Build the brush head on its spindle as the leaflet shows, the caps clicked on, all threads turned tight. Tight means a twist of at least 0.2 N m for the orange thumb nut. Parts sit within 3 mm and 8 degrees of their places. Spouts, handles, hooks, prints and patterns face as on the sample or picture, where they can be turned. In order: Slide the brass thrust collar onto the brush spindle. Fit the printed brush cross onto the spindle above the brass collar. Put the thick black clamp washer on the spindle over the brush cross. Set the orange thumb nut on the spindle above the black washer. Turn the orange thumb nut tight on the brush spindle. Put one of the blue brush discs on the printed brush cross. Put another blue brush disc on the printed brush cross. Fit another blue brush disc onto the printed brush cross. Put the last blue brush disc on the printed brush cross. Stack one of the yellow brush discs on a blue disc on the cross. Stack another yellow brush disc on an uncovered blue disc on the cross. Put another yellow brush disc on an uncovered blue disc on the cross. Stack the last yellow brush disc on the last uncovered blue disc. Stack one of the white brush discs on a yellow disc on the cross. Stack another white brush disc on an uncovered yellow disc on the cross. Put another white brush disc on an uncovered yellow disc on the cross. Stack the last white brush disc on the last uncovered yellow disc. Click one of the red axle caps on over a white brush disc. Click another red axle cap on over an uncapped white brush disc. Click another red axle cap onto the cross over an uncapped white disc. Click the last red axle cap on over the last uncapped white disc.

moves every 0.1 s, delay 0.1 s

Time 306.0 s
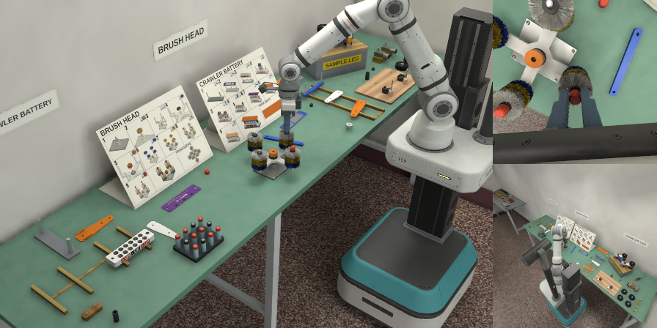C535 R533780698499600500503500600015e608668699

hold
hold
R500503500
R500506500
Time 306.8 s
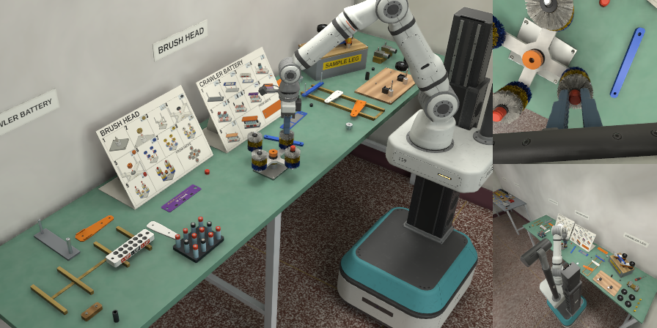C535 R533782698499600499503501600015e607668699

R499516500
R499517500
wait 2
R499513500
R499510500
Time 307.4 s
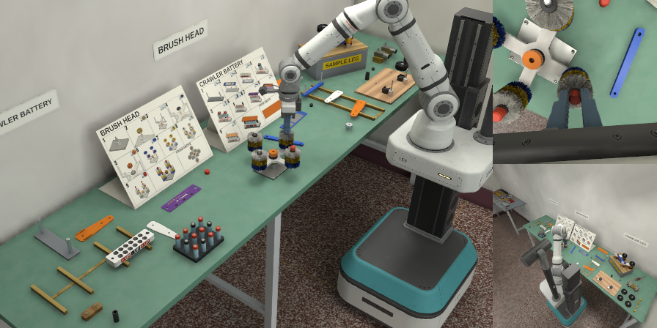C535 R533782698499600499503501600015e607669699

R499506500
R499502500
R499500500
R499498500
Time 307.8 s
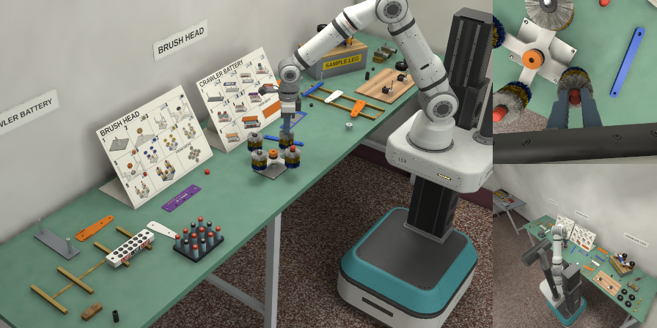C535 R533782698500600500503500600015e607669699

hold
hold
R499498500500500500512
hold
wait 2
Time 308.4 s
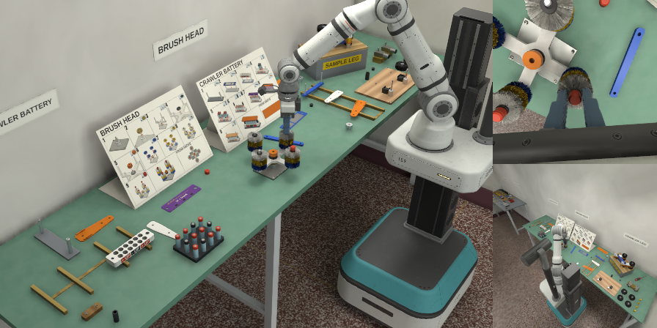C535 R533782698500600500503500600024e607669699

R500498500500500500505
R495488502
R489479505500502500500
R485482507500508500500
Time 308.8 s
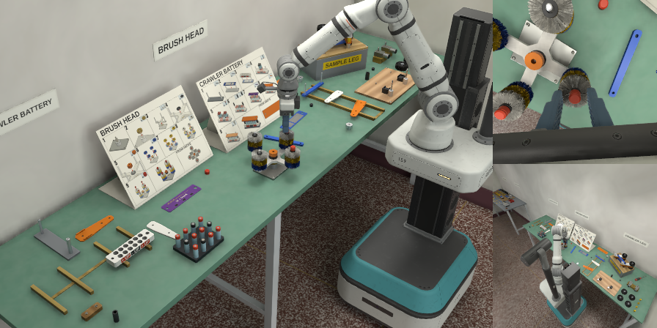C535 R532778698500600500504500600032e608668699

R483492508500515500500
R478498509500518500500
R473499512500519500500
R471500514500519500500
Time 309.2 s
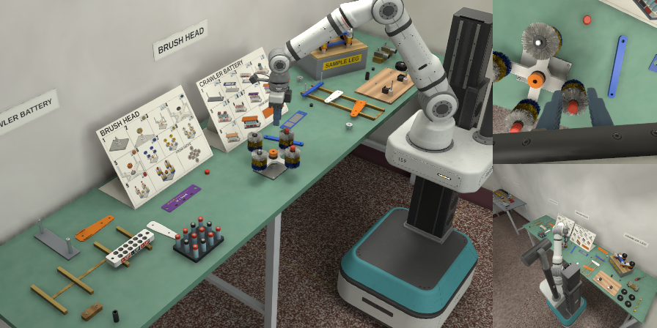C535 R524774702500600500524500597032e605670700

R470500515501519500500
R471499515501519500500
R472500516500519500500
R474503517500519501500
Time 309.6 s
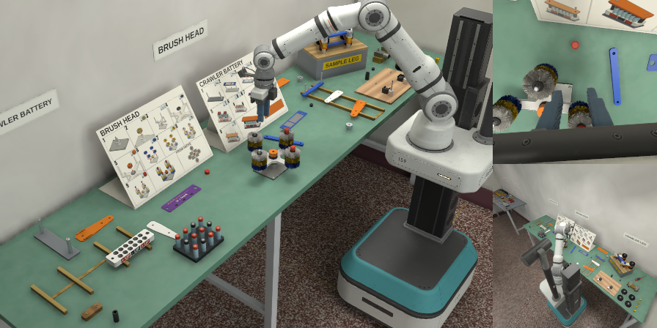C535 R512774708500600500549500587032e596676703

R476509516500517501500
R481520512500513500500
R486532509500509500500
R493540504
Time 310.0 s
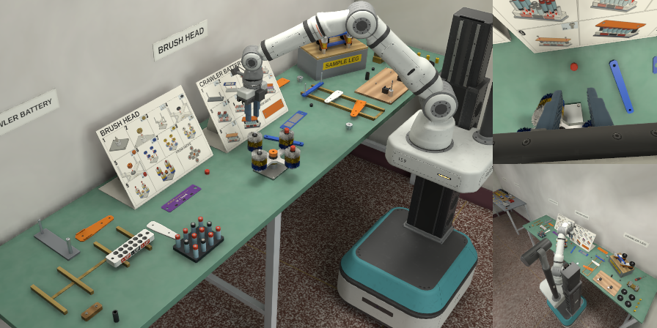C535 R503780714501600500567500574032e588684706

R498542501
R500539500
R500532500
R500518500
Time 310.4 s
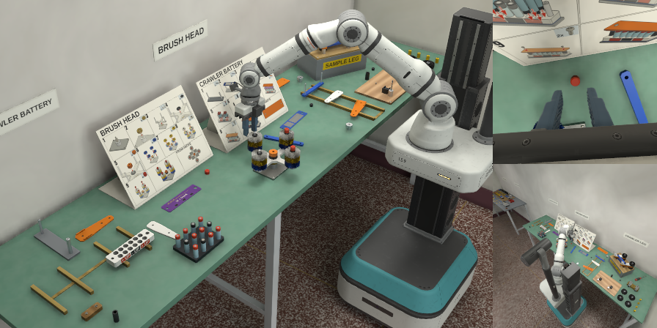C535 R502796715500600500569500573032e582691707

R500506500
hold
hold
R500508500
R501516500
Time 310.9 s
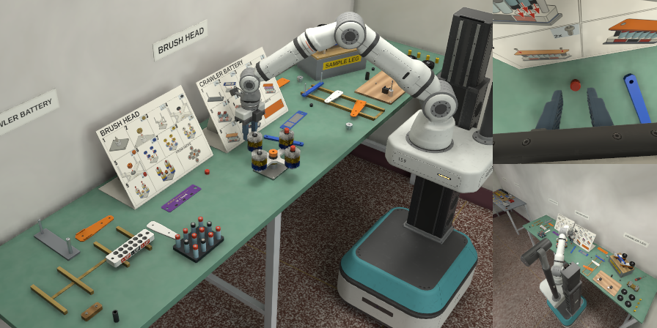C535 R502799715500600500568500573032e581694707

R501521500
R500518500
R500515500
R500511500
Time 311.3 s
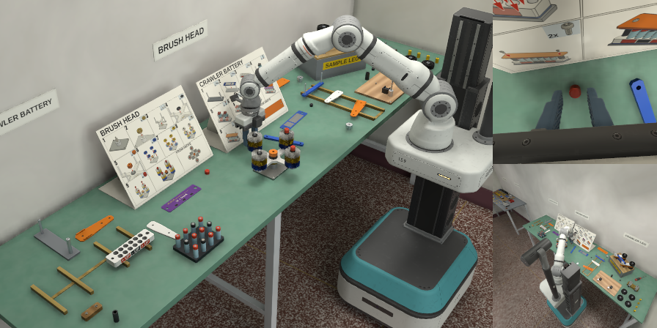C535 R502806715500600500568500573032e578697707

R501506500
hold
hold
R500500500500500500468
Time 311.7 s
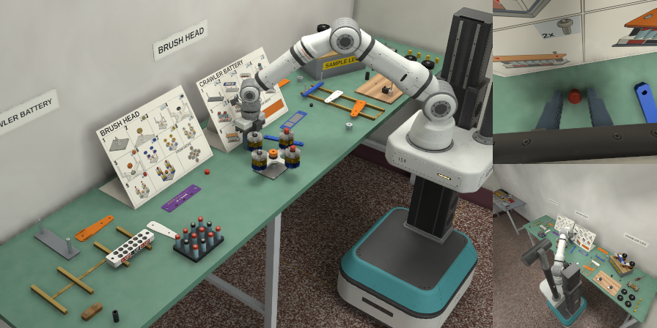C535 R502809715500600500568500573032e577698707

hold
hold
hold
hold
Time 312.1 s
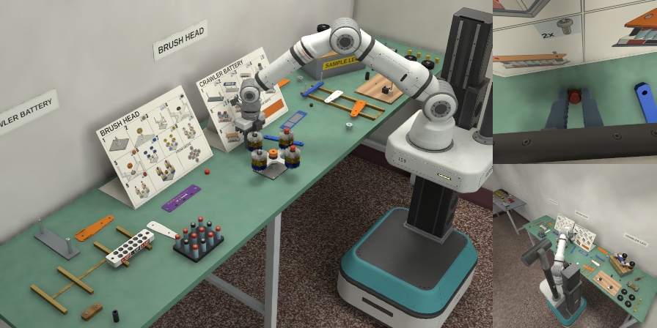C535 R502809715500600500568500573016e577698707

hold
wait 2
R500486500
R500470500
R500455500
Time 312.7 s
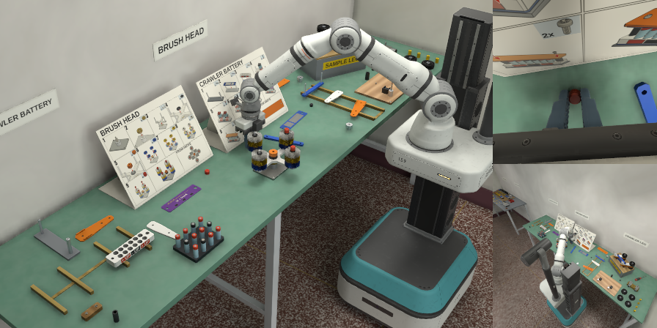C535 R502808715500600500568500573015e578697707

R500451500
R500448499
R501449496500501500500
R503455484500505500500
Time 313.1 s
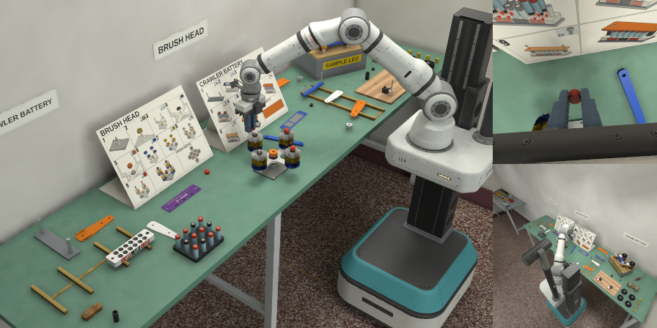C535 R502789714500600500568500573015e584689707

R506466470500509500500
R508481459500512500500
R508494456500512500500
R506506466500509499500
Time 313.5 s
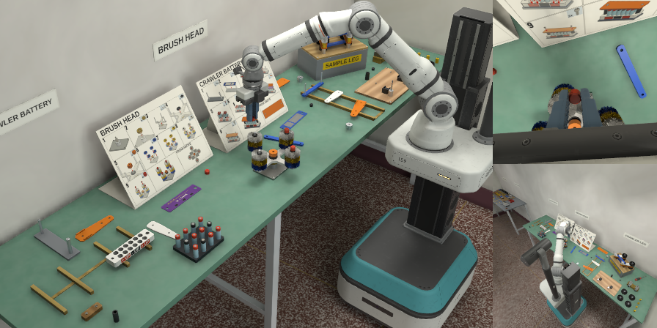C535 R504774704499600500576500565015e590682701

R504512480499505499500
R502510493499502500500
hold
R500499499
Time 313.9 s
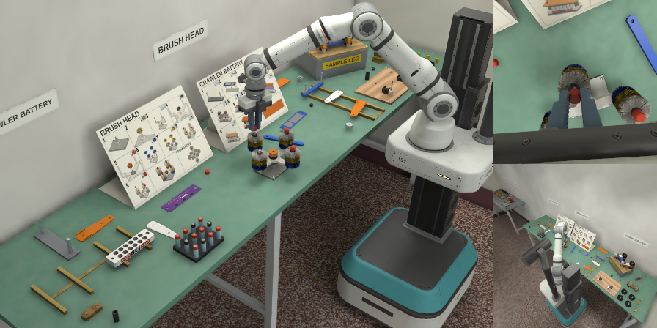C535 R506778694500600500581500558015e590682697

hold
R500501500
R500504500
R500508500
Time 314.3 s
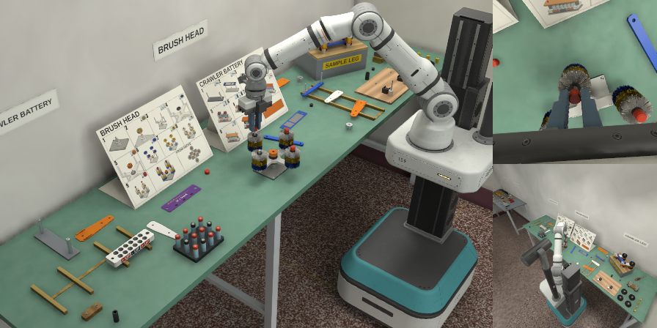C535 R506778694500600500581500558015e590682697

R500508500
R500506500
R500504500
hold
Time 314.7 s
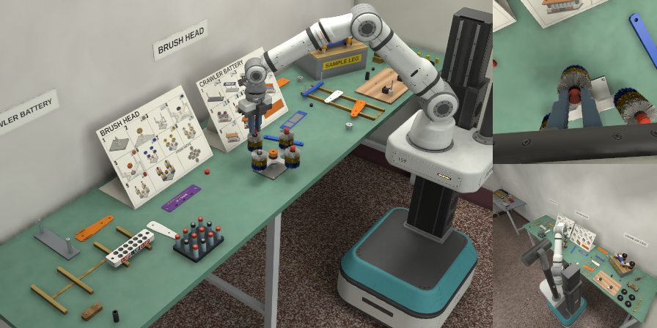C535 R506780694500600500581500558015e589683697

R500500500
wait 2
R500503500
R500505500
R500508500
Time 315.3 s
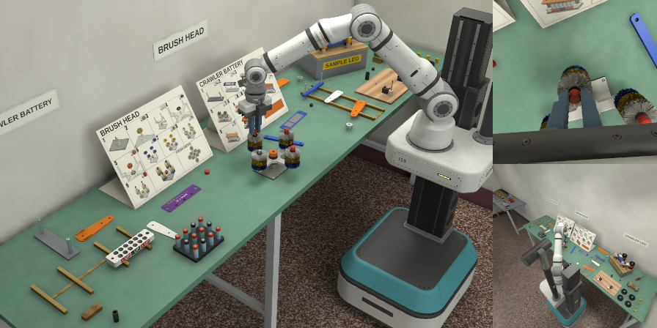C535 R506781694500600500581500558015e589683697

R500509500
R500511500
R500514500
R500516500
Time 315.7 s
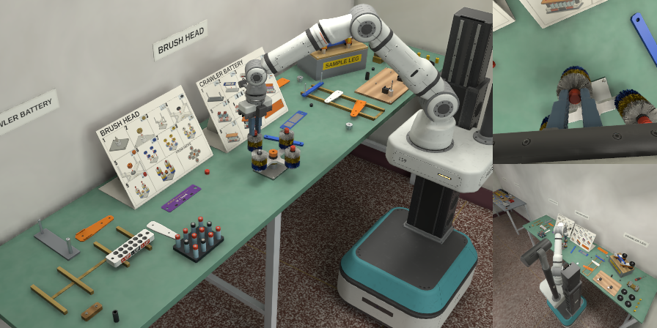C535 R506782694499600500581501558015e589683697

R500517500
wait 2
R500513500
R500510500
R500506500
